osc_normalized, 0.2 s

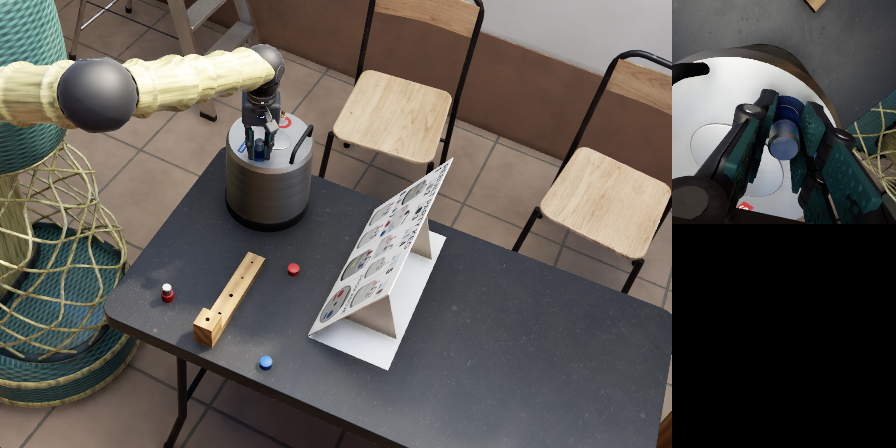R 633 103 245, 0 0 -100, -92 -39 0, 22. Camera 1081 -1120 1535, -13 64 -76, 94 31 10

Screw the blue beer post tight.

[0.001, -0.005, 0.000, 0.000, -0.001, -0.007, 0.38]
